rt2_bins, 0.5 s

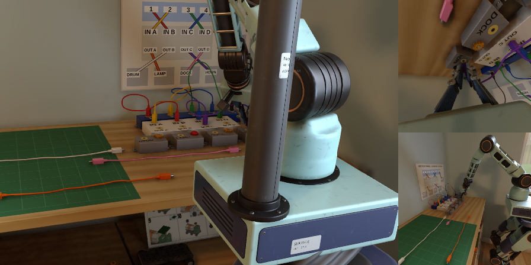R 591 -206 74, 45 -46 -77, 71 70 0, 12. Base. Camera -597 453 501, 87 -37 -34, -37 -93 6

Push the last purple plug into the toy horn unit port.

0 128 127 117 128 128 128 242 128 128 128
